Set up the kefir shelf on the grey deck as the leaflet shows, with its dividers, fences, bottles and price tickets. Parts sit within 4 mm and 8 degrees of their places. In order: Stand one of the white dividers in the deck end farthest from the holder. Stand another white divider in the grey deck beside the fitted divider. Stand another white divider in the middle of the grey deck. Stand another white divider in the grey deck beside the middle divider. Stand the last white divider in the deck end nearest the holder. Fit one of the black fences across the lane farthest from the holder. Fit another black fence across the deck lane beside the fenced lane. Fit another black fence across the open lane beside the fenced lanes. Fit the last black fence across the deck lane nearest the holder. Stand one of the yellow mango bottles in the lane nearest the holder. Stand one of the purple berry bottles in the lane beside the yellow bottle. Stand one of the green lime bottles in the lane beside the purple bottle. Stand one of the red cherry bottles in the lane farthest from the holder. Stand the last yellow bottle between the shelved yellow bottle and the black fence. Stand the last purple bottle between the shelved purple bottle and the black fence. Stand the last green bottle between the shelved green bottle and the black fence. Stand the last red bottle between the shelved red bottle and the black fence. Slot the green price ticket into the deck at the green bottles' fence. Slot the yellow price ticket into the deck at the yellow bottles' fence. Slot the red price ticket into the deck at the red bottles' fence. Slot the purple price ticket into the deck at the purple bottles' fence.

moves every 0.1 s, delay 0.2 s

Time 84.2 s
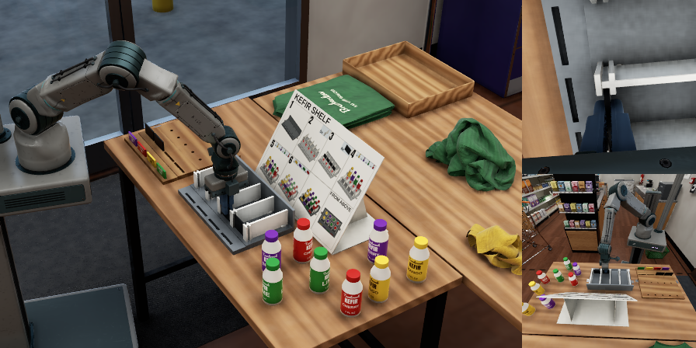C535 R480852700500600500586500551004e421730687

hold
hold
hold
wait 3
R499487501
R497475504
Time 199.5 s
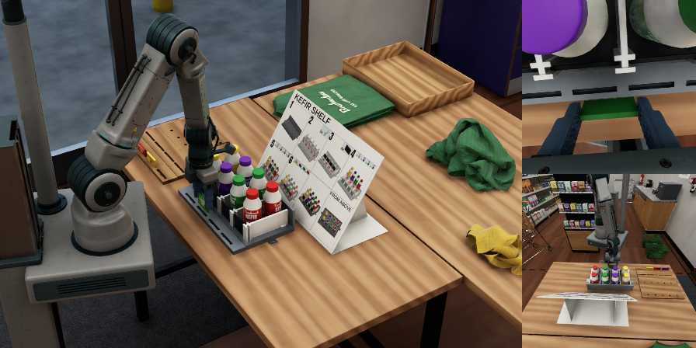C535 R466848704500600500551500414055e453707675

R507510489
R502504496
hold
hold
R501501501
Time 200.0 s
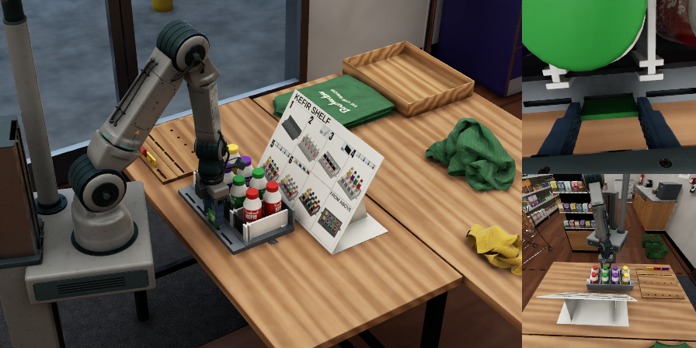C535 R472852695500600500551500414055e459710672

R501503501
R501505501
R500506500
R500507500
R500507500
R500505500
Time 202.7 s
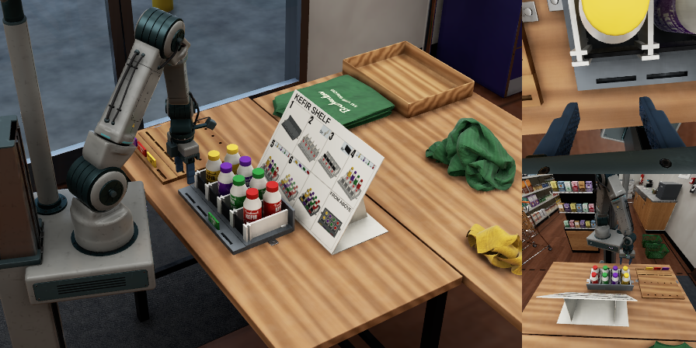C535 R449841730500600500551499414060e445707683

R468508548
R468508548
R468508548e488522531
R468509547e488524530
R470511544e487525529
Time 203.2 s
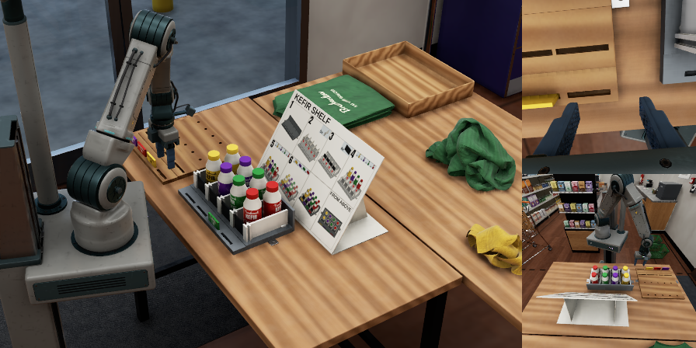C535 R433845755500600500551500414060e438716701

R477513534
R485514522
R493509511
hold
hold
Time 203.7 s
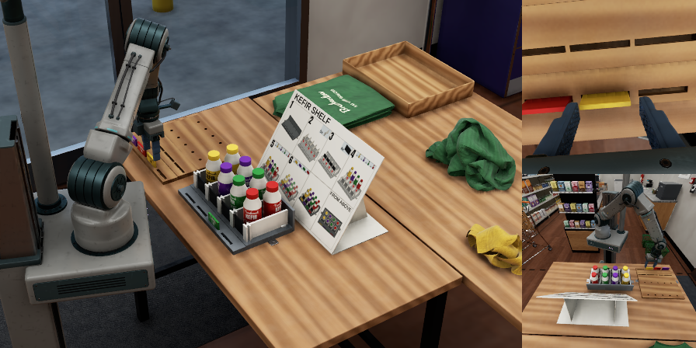C535 R421851773500600500551500414060e433727714

R500500499
hold
R500502499
R500504499
R500508500
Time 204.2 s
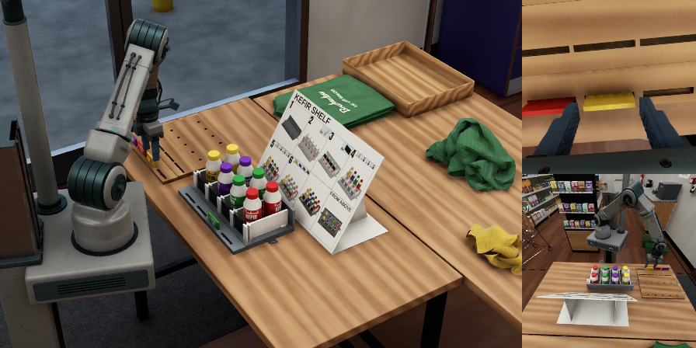C535 R421851773500600500551500414060e432728715

R500511500
R500510500
R501507499
R501504500
hold
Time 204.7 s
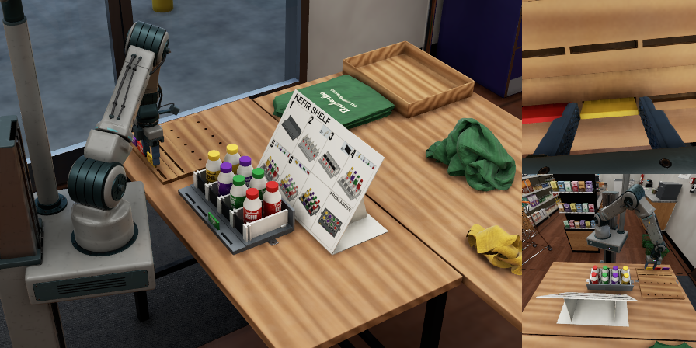C535 R421855773500600500551500414060e432730717

R500500500
R500499499500500500490
hold
R500500500
hold
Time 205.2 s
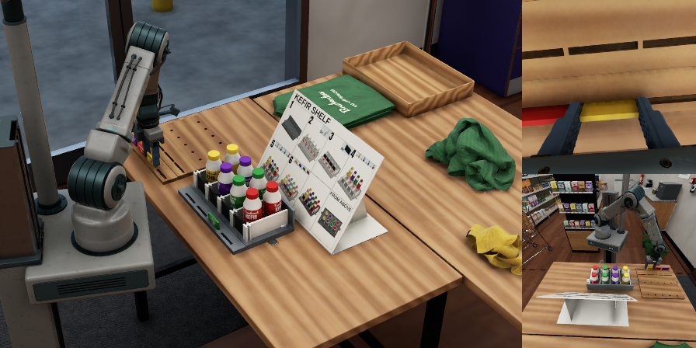C535 R421856773500600500551500414055e432731717

R500500500500500500494
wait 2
R501488498
R503475496
R510465486
R518466475
R526477464
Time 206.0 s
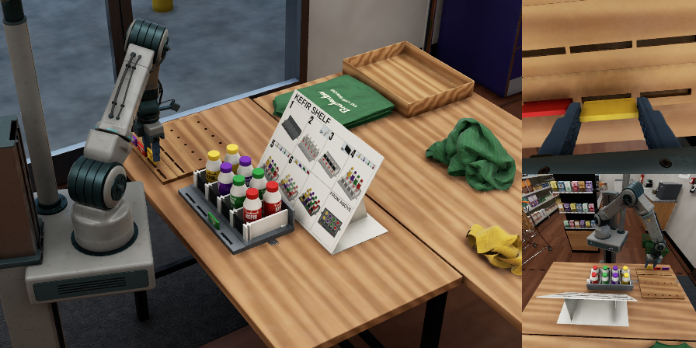C535 R422850772500600500551500414055e432728715

R531491457
R532503454
R532507454
R532509454e519492480
R533510455e520494480
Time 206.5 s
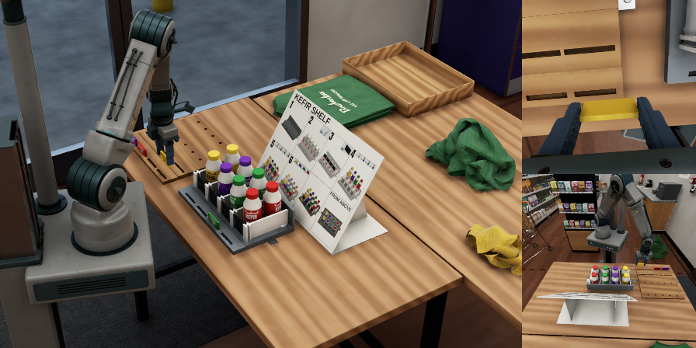C535 R435843752500600500551500414055e438715700

R532512456
R529514458
R522515468
R515514479
R508509490
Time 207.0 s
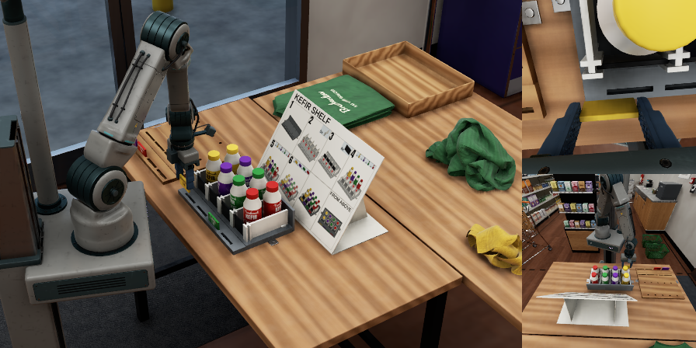C535 R451849730500600500551500414055e447712691

R502504496
hold
hold
hold
R500500501
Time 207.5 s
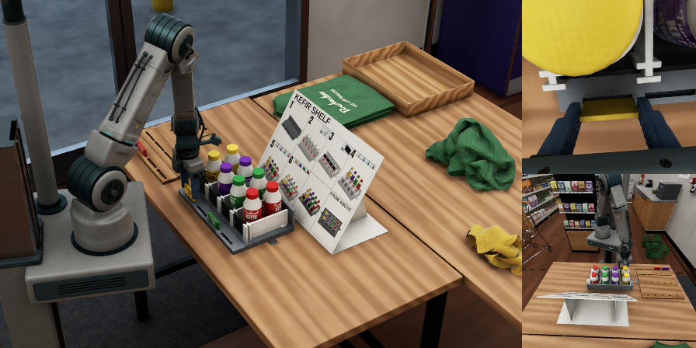C535 R454853726500600500551500414055e449714691

R500502502
R500505501
R500507500
R500507500
R500507500
hold
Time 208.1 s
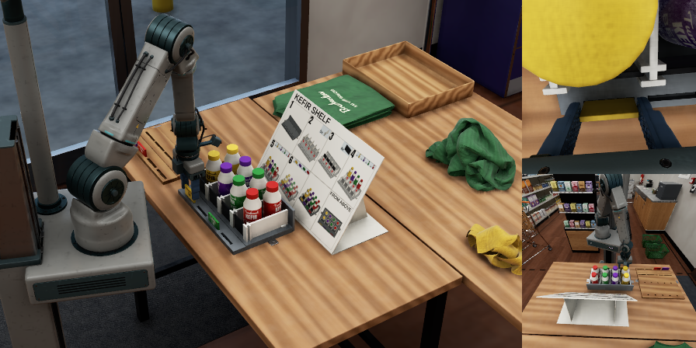C535 R454854726500600500551500414055e450715692

hold
hold
R500500500500500500510
R500500500500500500505
hold
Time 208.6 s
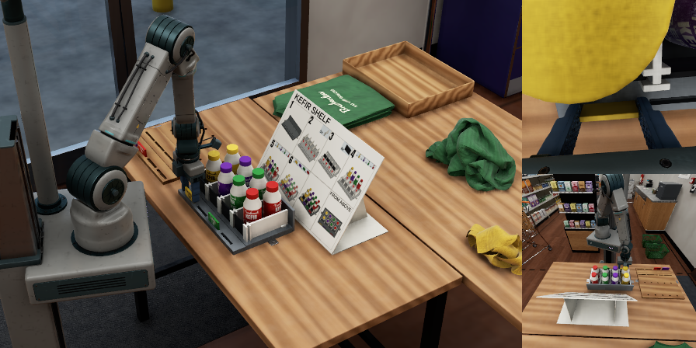C535 R454856726500600500551500414055e450716694

hold
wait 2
R499487501
R497473504
R489465515
R480469528
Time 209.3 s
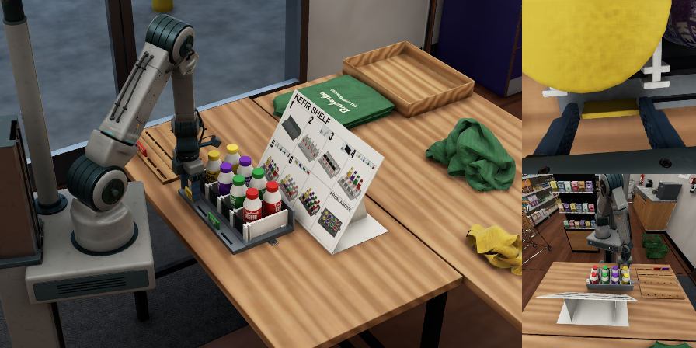C535 R453853727500600500551500414060e450715693

R472482541
R468496547e488510523
R466504549e489517530
R466505549
R466505549
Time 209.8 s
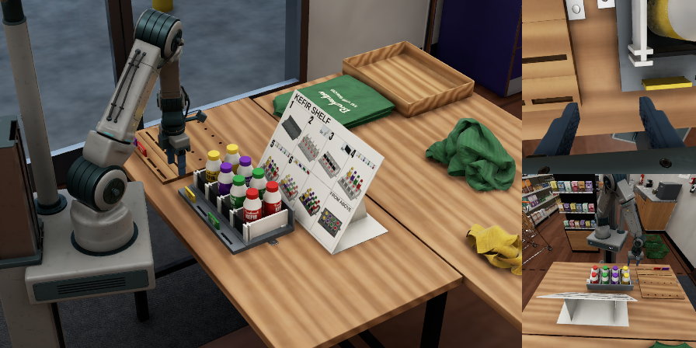C535 R441843744500600500551500414060e443712693

R466505549
R466505549
R466505549
R467506548
R469508545
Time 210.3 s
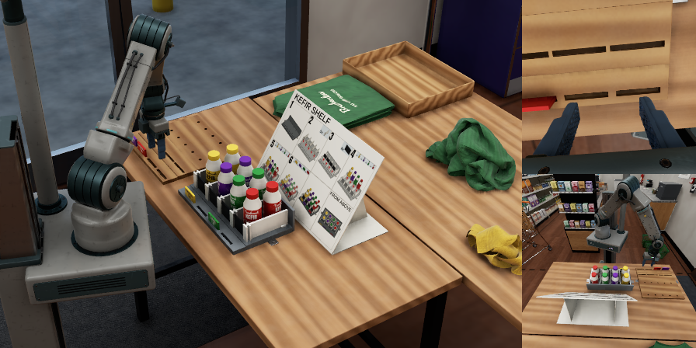C535 R424846770500600499551500414060e435722709

R475511535
R483513523
R493510511
hold
hold
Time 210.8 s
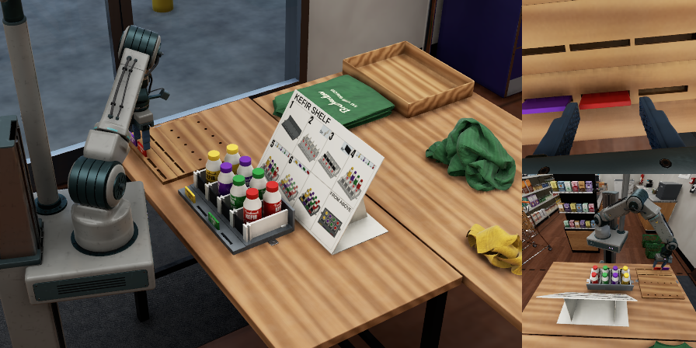C535 R412851788500600500551500414060e427735722

R500499500
hold
R500501500
R500503499
R500508499
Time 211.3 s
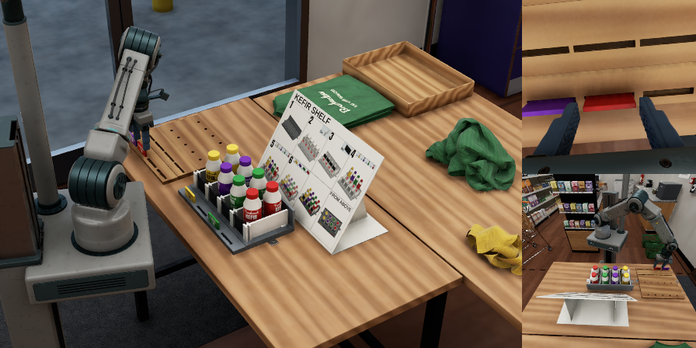C535 R412851788500600500551500414060e426737722

R500511500
R500510500
R500507500
hold
hold
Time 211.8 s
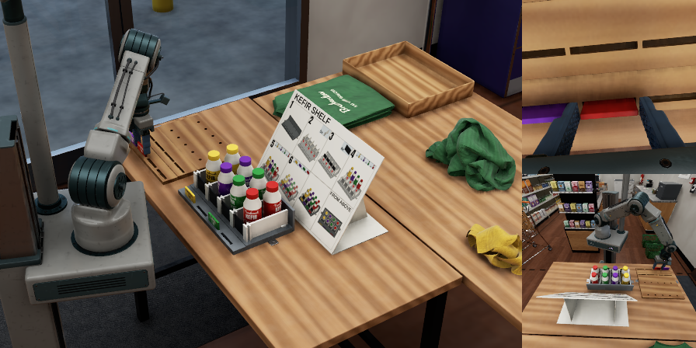C535 R412855788500600500551500414060e426739724

hold
R500500500500500500490
hold
hold
hold
R500500499500500500494
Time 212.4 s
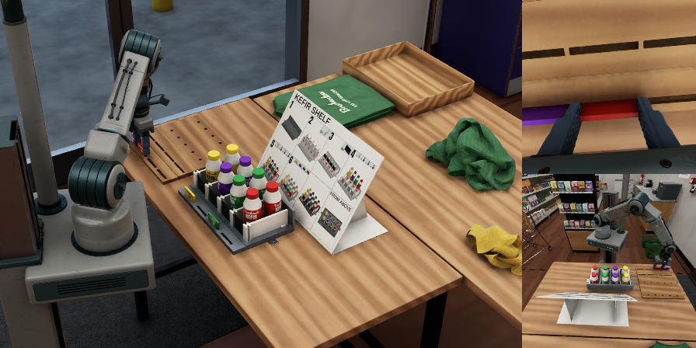C535 R412856788500600500551500414055e426739724

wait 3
R501486499e505492495
R503472496
R510459487
R516459475
R524467463
R530481454
